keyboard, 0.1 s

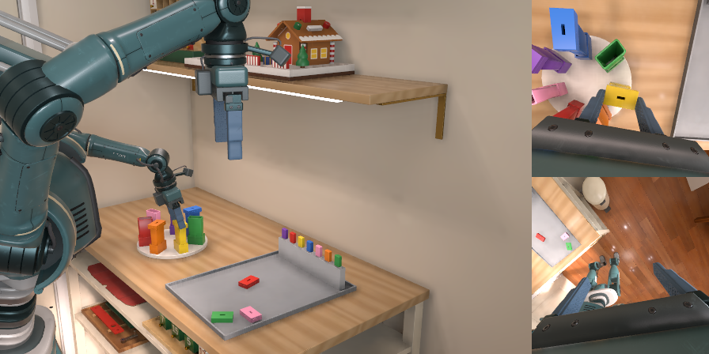R -61 197 855, 0 100 0, 24 0 -97, 110. L -277 624 1627, 21 97 12, 47 0 -88, 52. Base. Camera 737, 0 28 96, 100 1 0

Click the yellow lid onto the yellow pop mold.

L> z13
